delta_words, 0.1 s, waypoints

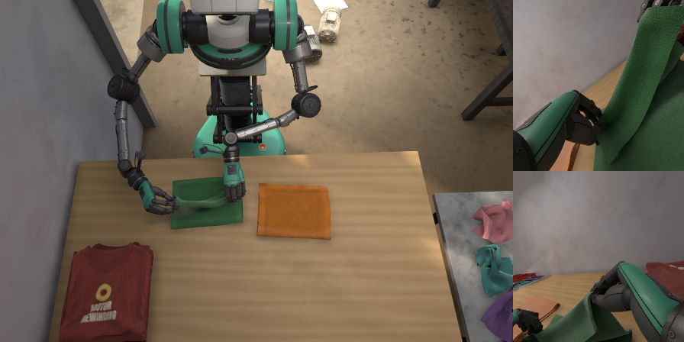R -284 1232 408, 87 45 -19, 3 -44 -90, 0, tips 16 40 125, 23 53 126, 4 51 126, -13 47 122, -27 49 109. L -94 1334 473, 5 87 -49, -10 49 87, 2, tips 16 -42 122, 20 -60 126, 4 -59 125, -13 -54 122, -28 -56 110. Base. Camera 2176, 0 92 40, 100 0 0

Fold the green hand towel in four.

R up 2 near 5 tipaway 2 cw 2 tipright 1 open 1t501518494i498489496m500495497r500500500 L right 1 up 1 near 6 tipnear 2 close 2t500492497i500509497m500503499r500499500l500500500 B500500500
